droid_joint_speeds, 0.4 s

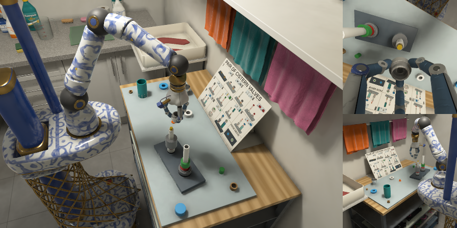R joints -21 27 -58 102 24 66 -129, 456 -179 1085, 0 -1 -100, 11 99 -1, 35, tips 0 -25 146, 23 13 146, -22 12 146. Torso joints 586. Base. Camera 195 -873 1815, 23 68 -70, 95 -32 0

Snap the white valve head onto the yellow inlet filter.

[0.01, -0.07, -0.02, 0.11, -0.05, -0.07, -0.05, 0.85, 0.000, 0.000, 0.000, 0.000, 0.003, 0.001, 0.000, 0.003, 0.001, 0.000, 0.000, 0.000, 0.000]
